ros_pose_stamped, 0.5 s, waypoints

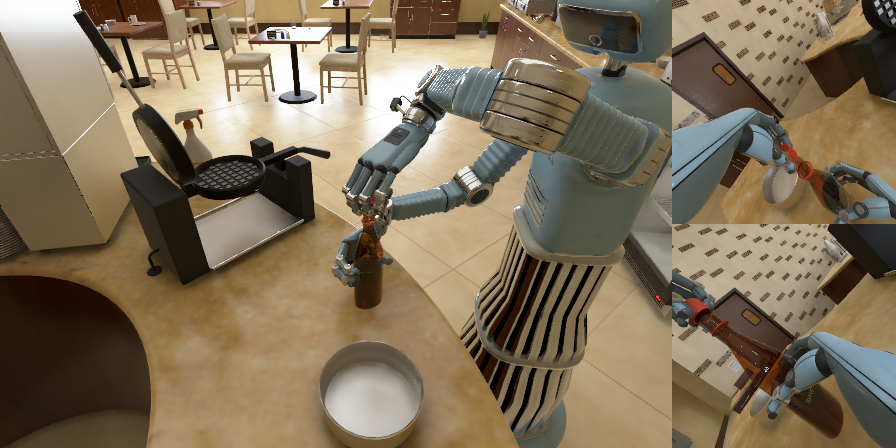R 473 198 115, -63 78 0, 78 63 0, 70, tips 16 45 128, 25 131 127, 6 131 128, -11 133 123, -28 131 107. L 477 204 295, 0 0 -100, -63 -78 0, 22, tips 17 -74 128, 25 -112 127, 7 -113 127, -11 -107 122, -27 -110 106. Camera 438 828 704, 14 -79 -60, -99 -15 -3
right_pose: {position: {x: 0.4732, y: 0.1984, z: 0.1151}, orientation: {x: -0.305, y: -0.637, z: -0.305, w: 0.638}}
right_gripper: {position: 0.0697}
right_thumb: {thumb_x: 0.0163, thumb_y: 0.0449, thumb_z: 0.1280}
right_index: {index_x: 0.0248, index_y: 0.1309, index_z: 0.1274}
right_middle: {middle_x: 0.0061, middle_y: 0.1313, middle_z: 0.1279}
right_ring: {ring_x: -0.0111, ring_y: 0.1326, ring_z: 0.1228}
right_little: {little_x: -0.0282, little_y: 0.1305, little_z: 0.1069}
left_pose: {position: {x: 0.4766, y: 0.2044, z: 0.2951}, orientation: {x: -0.943, y: 0.332, z: 0.000, w: 0.002}}
left_gripper: {position: 0.0224}
left_thumb: {thumb_x: 0.0172, thumb_y: -0.0736, thumb_z: 0.1275}
left_index: {index_x: 0.0255, index_y: -0.1123, index_z: 0.1273}
left_middle: {middle_x: 0.0069, middle_y: -0.1128, middle_z: 0.1273}
left_ring: {ring_x: -0.0111, ring_y: -0.1073, ring_z: 0.1225}
left_little: {little_x: -0.0274, little_y: -0.1101, little_z: 0.1064}

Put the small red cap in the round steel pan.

right_pose: {position: {x: 0.4733, y: 0.1994, z: 0.1149}, orientation: {x: -0.305, y: -0.637, z: -0.305, w: 0.638}}
right_gripper: {position: 0.1044}
right_thumb: {thumb_x: 0.0164, thumb_y: 0.0267, thumb_z: 0.1263}
right_index: {index_x: 0.0248, index_y: 0.1498, index_z: 0.1270}
right_middle: {middle_x: 0.0062, middle_y: 0.1490, middle_z: 0.1270}
right_ring: {ring_x: -0.0111, ring_y: 0.1481, ring_z: 0.1220}
right_little: {little_x: -0.0282, little_y: 0.1506, little_z: 0.1065}
left_pose: {position: {x: 0.4706, y: 0.3062, z: 0.2931}, orientation: {x: -0.925, y: 0.381, z: 0.001, w: 0.000}}
left_gripper: {position: 0.0076}
left_thumb: {thumb_x: 0.0187, thumb_y: -0.0907, thumb_z: 0.1220}
left_index: {index_x: 0.0234, index_y: -0.0983, index_z: 0.1243}
left_middle: {middle_x: 0.0067, middle_y: -0.1041, middle_z: 0.1251}
left_ring: {ring_x: -0.0111, ring_y: -0.1079, ring_z: 0.1224}
left_little: {little_x: -0.0272, little_y: -0.1101, little_z: 0.1063}
